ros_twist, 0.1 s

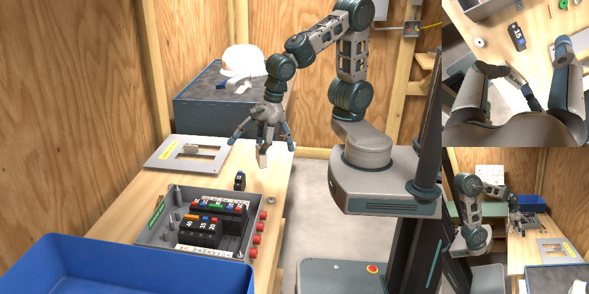R 396 20 144, 22 5 -97, 25 -97 0, 38, tips 0 -28 156, 102 0 154, 0 29 157, -103 0 153. Base. Camera 331 1069 704, 17 -87 -47, -99 -16 -6

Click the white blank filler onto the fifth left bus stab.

twist: {linear: {x: 0.065, y: 0.273, z: 0.043}, angular: {x: 0.02, y: 0.00, z: -0.25}}
gripper: {position: 0.023}
thumb: {thumb_x: 0.000, thumb_y: 0.000, thumb_z: 0.000}
index: {index_x: 0.016, index_y: 0.000, index_z: -0.010}
middle: {middle_x: 0.000, middle_y: 0.000, middle_z: 0.000}
ring: {ring_x: 0.017, ring_y: 0.000, ring_z: 0.016}
cmd_vel: {linear: {x: 0.000, y: 0.000}, angular: {z: 0.00}}
